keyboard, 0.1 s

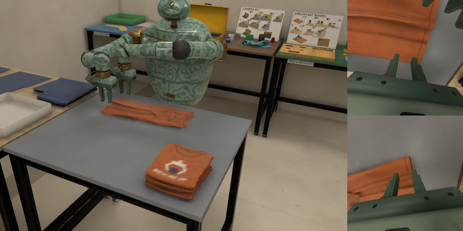R -308 621 1366, 2 100 3, -91 1 42, 31. L -230 617 1460, 0 100 -3, -90 1 43, 30. Base. Camera 686, 1 45 89, 100 -3 0

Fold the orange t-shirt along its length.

R> f2 q1 L> a6 f2 w3 q1
